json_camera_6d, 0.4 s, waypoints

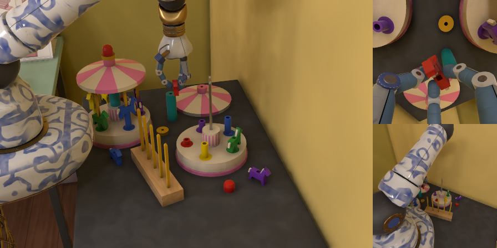R -25 -117 1320, 5 83 55, -58 -43 70, 15, tips 0 -14 146, 18 10 147, -11 5 146. Base. Camera 759, -4 -84 -55
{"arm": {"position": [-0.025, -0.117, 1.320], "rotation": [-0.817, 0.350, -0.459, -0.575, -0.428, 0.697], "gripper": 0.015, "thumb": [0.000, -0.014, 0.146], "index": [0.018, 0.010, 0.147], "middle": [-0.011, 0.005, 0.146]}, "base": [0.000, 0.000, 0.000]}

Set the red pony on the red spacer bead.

{"arm": {"position": [-0.001, -0.033, 1.232], "rotation": [-0.845, 0.323, -0.425, -0.532, -0.441, 0.723], "gripper": 0.000, "thumb": [0.000, -0.014, 0.146], "index": [0.014, 0.007, 0.145], "middle": [-0.009, 0.005, 0.145]}, "base": [0.000, 0.000, 0.000]}
